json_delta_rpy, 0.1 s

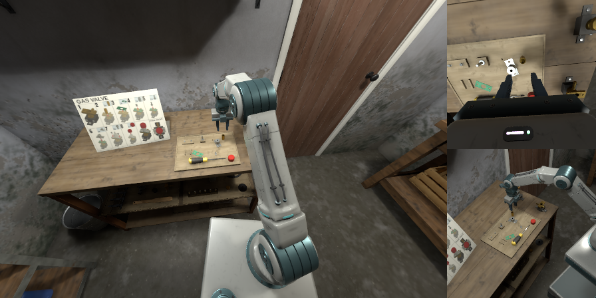R 631 205 121, 0 -1 -100, 19 -98 1, 40. Camera 1 156 691, 64 4 -77, 7 -100 0

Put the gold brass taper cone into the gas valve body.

{"arm": {"position": {"x": 5.3, "y": -0.7, "z": -9.4}, "rotation": {"roll": -0.1, "pitch": -0.1, "yaw": 0.7}}}
